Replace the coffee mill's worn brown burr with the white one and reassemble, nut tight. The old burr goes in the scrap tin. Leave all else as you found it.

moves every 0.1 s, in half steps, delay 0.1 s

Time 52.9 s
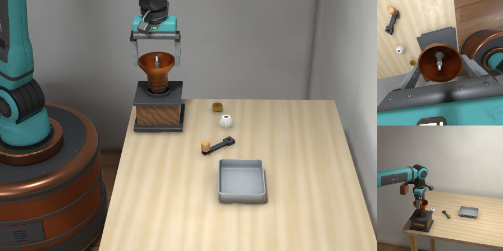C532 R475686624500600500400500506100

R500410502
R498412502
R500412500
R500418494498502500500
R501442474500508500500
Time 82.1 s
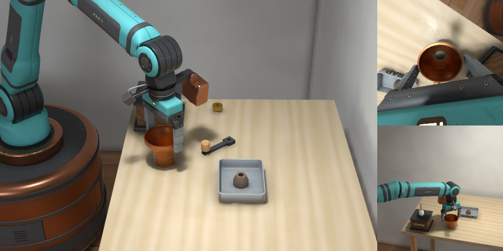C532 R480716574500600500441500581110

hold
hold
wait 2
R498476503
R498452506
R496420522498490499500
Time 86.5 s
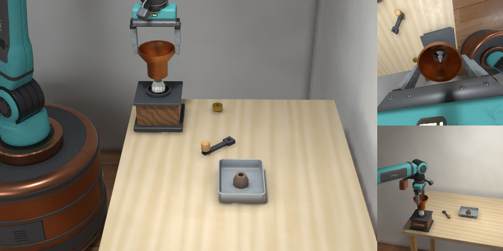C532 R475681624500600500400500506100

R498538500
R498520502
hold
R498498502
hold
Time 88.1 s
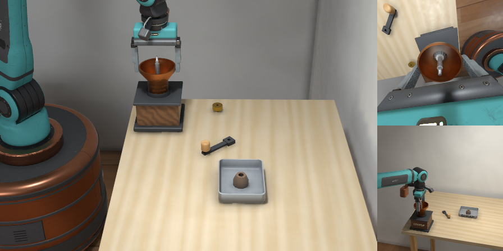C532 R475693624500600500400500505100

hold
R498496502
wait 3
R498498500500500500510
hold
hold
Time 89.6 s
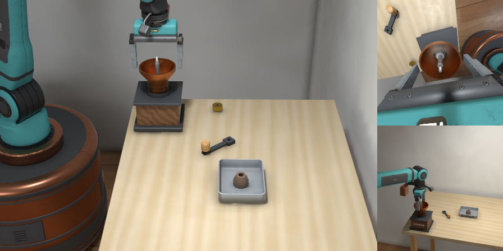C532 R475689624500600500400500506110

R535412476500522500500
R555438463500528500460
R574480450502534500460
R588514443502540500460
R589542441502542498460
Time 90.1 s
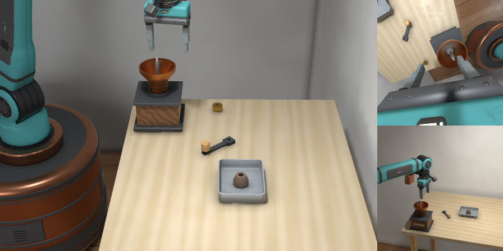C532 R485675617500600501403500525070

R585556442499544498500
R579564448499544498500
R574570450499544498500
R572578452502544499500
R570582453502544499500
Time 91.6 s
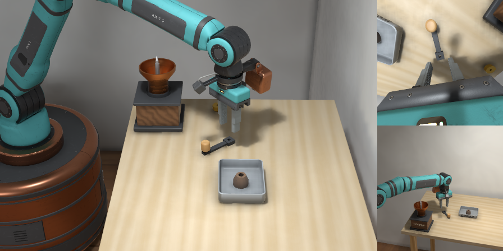C532 R522719593502600501441500581040

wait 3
R499510502
R499524502500502500500
R500538500
R498542499
R497542500
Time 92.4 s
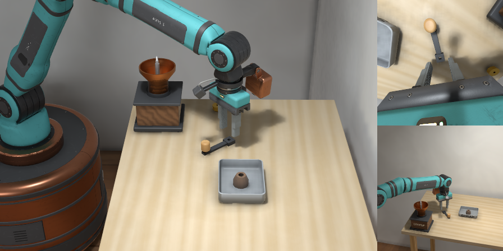C532 R522724593502600501442500581040

R497536500
R499530502
R499520502
R499510502
R499502502
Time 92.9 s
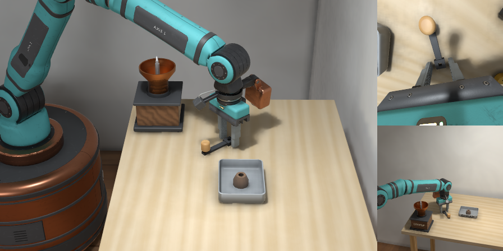C532 R522731593502600501442500581040

hold
R500498500500500500460
hold
hold
R497496500
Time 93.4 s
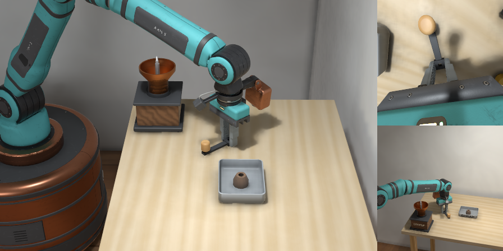C532 R522732593502600501442500581023

hold
hold
hold
R499476502
R495452504
R485420511500490500500
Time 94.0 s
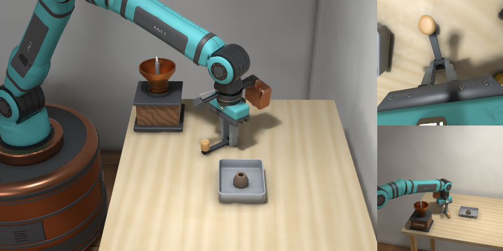C532 R522730593502600501442500581023

R470398520500480500500
R455390531500468500500
R442388538499462502500
R436398542499458501500
R432406543499456501500
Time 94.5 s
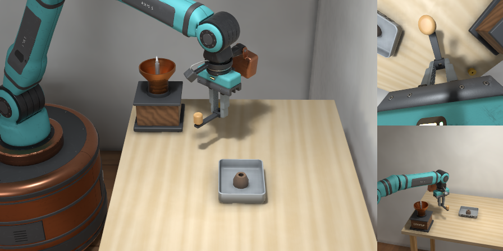C532 R514709598502600501428501569023

R432414544500456503500
R430418544500456503500
R430422547499456503500
R427424549498456501500
R423424551498456501500
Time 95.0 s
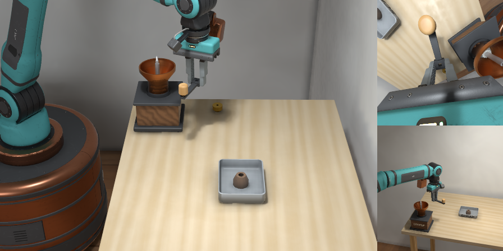C532 R500692608500600501409500541023

R416426554498456501500
R412428557500458500500
R410436559500462500500
R419456555500472500500
R434480545500482502500
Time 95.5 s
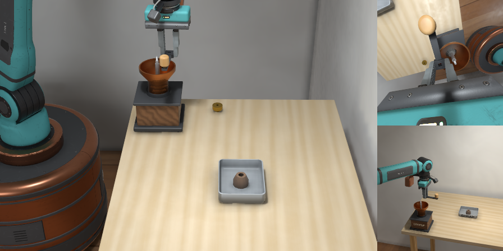C532 R482677619501600500401501511023

R458506528
R479520513
R494520504
R498510502
hold
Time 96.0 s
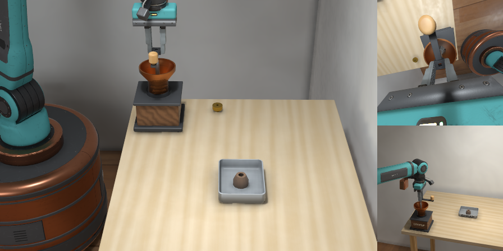C532 R475679624500600501400500506023

R498498502
hold
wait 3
R498502502498500500500
R498506502
R498510502
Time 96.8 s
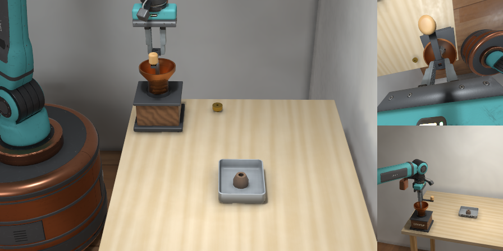C532 R475680624500600500400500506023

R498510502
R498510502
R498510502
R498510500
R498510500
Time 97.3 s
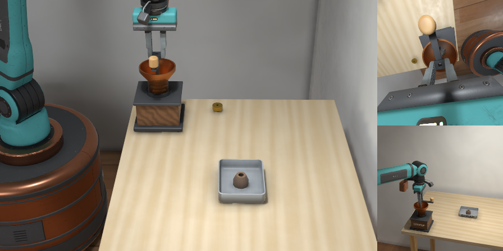C532 R475682624500600500400500506023

R498510500
R498510502
R500510502
R500510502
R498510502
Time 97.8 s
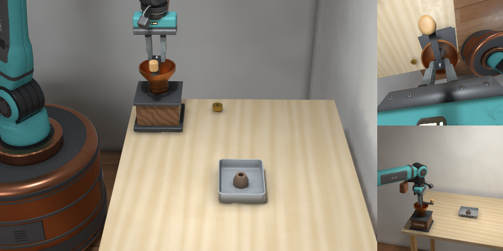C532 R475685624500600500400500506023

R498510502
hold
hold
hold
R498502500500500500517
hold
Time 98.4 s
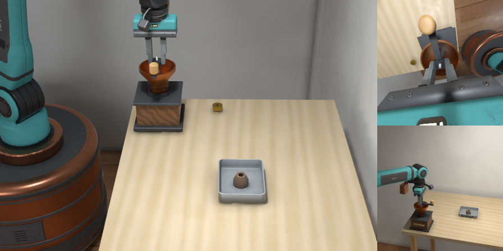C532 R475687624500600500400500506023

hold
hold
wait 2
R500474502
R506450504
R527432508500502498500
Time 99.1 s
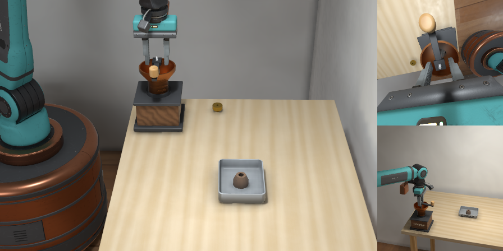C532 R475687624500600500400500506040

R551436515500504500503
R584466523500506500500
R608500531500506500500
R617538533500508500500
R613564532500508500500
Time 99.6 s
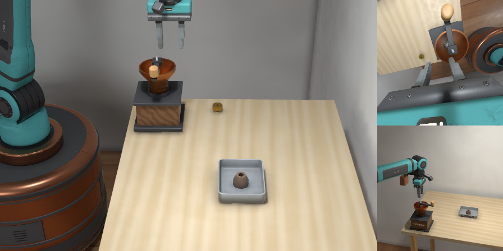C532 R487677627500600500400500509043

R601586528500510500500
R590598526500510498500
R573610523500510498500
R559618518502508498500
R545624513502508498500
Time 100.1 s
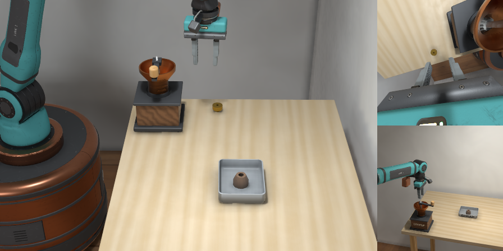C532 R509695633499600499401499516043

R532622509
R517604505500504498500
R507578503
R500542502
hold
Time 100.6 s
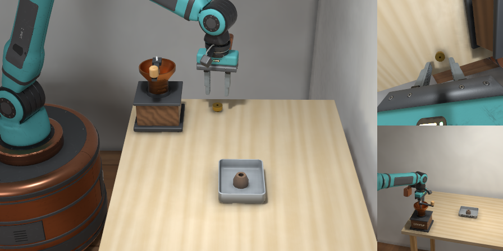C532 R517720635500600500402500520043

hold
hold
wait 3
R498512500
R498526500
R498540500
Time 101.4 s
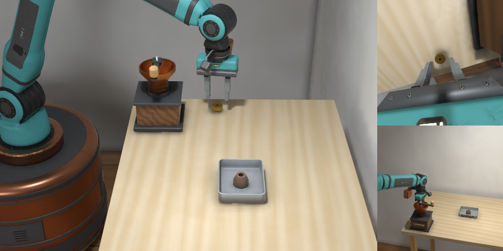C532 R517722635500600500402500520043

R498540500
R498532500
R498522500
hold
hold
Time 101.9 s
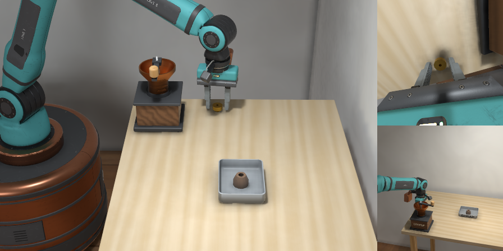C532 R517730635500600500402500520043

hold
R498498500500500500460
R498498500500500500460
R498498500500500500463
hold
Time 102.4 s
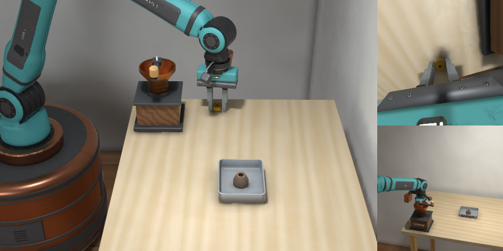C532 R517731635500600500402500520027

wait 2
R498476500
R498452500
R491416498500492500500
R481392496500482500500
R466378490500470500500
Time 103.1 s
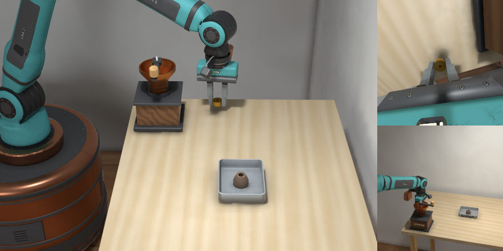C532 R516725635500600500402500519027

R454378489500464500500
R442382484500458500500
R435390483500456500500
R428394481500456500500
R423402480500456502500
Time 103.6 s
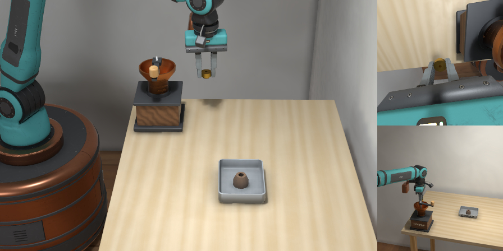C532 R507700633501600500400501492027

R416404478500456502500
R411410475500456502500
R403416474500460500500
R399428474500466500500
R410454476498474499500
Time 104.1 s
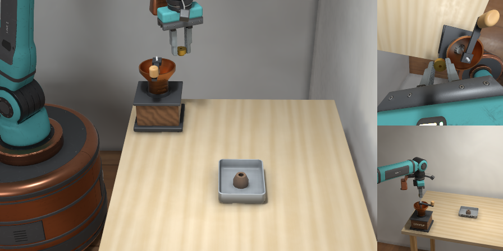C532 R489680628500600500408500460027

R427482482497484501500
R454510489499492502500
R475526495
R491522499
hold
